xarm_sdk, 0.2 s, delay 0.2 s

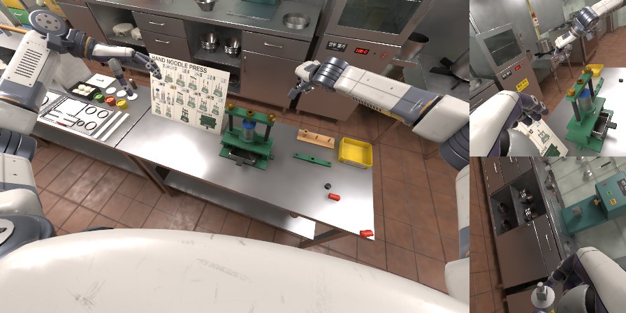R 751 -158 1058, 40 -24 -88, 83 52 23, 14, tips 15 28 124, 15 68 125, 6 45 63, -10 43 56, -22 42 51. L 567 375 1144, -15 -42 -90, -59 76 -26, 90, tips 15 6 124, 20 -99 125, 4 -99 125, -12 -99 121, -28 -99 105. Base. Head 9 58. Camera 118 11 1505, 52 8 -85, 16 -99 0
right.set_servo_cartesian([750.9, -157.7, 1057.9, 165.6, 24.0, 116.1])
right.set_gripper_position(123)
right.move_thumb(15.5, 27.6, 124.1)
right.move_index(14.6, 68.2, 124.9)
right.move_middle(6.4, 44.8, 62.6)
right.move_ring(-10.0, 43.1, 55.8)
right.move_little(-21.7, 41.6, 51.3)
left.set_servo_cartesian([566.8, 375.2, 1143.5, -163.7, -21.1, -148.0])
left.set_gripper_position(798)
left.move_thumb(14.9, 5.8, 124.4)
left.move_index(20.4, -99.2, 125.2)
left.move_middle(4.2, -99.4, 125.2)
left.move_ring(-12.1, -99.4, 121.4)
left.move_little(-28.2, -99.1, 105.1)
base.move(0.0, 0.0, 0.0)
head.move(9.0, 58.0)

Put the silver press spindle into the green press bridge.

right.set_servo_cartesian([733.7, -132.9, 1156.1, 164.9, 14.2, 111.8])
right.set_gripper_position(0)
right.move_thumb(17.1, 49.1, 117.0)
right.move_index(18.2, 46.6, 118.0)
right.move_middle(6.5, 44.8, 62.6)
right.move_ring(-10.3, 42.5, 55.9)
right.move_little(-21.0, 40.7, 52.1)
left.set_servo_cartesian([566.5, 375.3, 1143.3, -163.7, -21.1, -148.0])
left.set_gripper_position(799)
left.move_thumb(15.0, 6.1, 124.4)
left.move_index(20.5, -100.0, 125.2)
left.move_middle(4.3, -98.8, 125.1)
left.move_little(-27.9, -98.6, 105.1)
base.move(0.0, 0.1, 0.0)
head.move(8.9, 58.0)
